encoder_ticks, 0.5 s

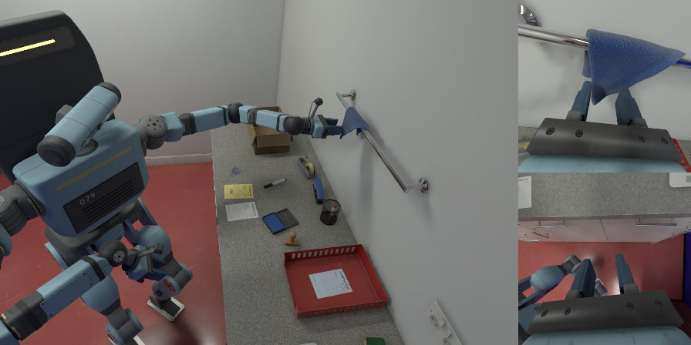R joints 87 42 -94 132 -121 57 43, 454 -64 242, 35 50 -79, 82 -57 0, 34. L joints 61 75 -44 96 9 -65 -113, 656 718 485, 71 70 -9, 70 -71 0, 40. Torso joints 415. Camera 1023 -359 1179, -42 62 -66, 81 59 4
3039,2525,974,3549,673,2695,2543,34,2741,2899,1553,3135,2155,1307,758,40,415

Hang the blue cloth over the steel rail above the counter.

3039,2525,974,3550,672,2695,2543,34,2732,2914,1554,3170,2157,1286,772,50,415
